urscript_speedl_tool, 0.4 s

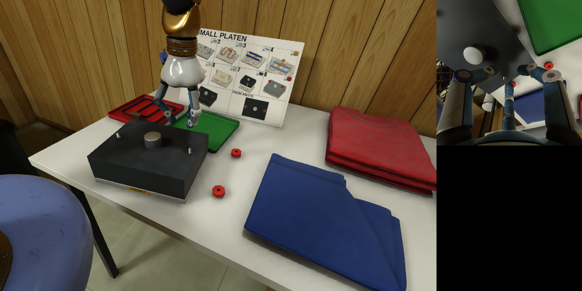R -64 270 465, 0 100 0, 99 0 10, 35, tips 0 -27 145, 22 13 145, -22 13 145. Camera 416, 4 60 80, 100 -7 0

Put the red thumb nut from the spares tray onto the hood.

speedl(in_tool([0.040, 0.220, 0.006, 0.00, 0.02, -0.91]), a=5)
rq_move(176)
set_thumb([0.000, -0.008, 0.004])
set_index([0.012, 0.007, 0.004])
set_middle([-0.009, 0.006, 0.004])
